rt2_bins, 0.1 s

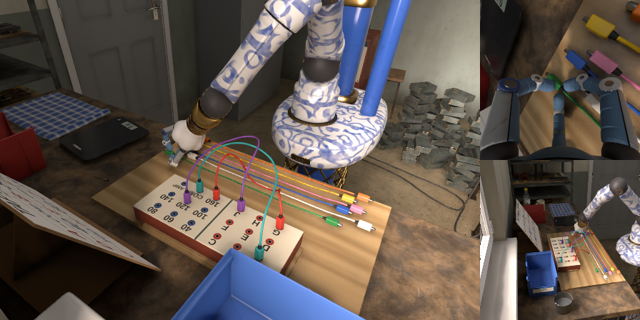R 434 -270 19, 1 -60 -80, -1 80 -60, 16, tips 0 -17 132, 15 6 132, -15 6 132. Base. Camera 968 263 521, -71 -41 -58, -52 85 3

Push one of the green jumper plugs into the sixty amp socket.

0 128 128 128 128 128 128 229 128 130 128 126 126 127 130 127 127 128 128 128
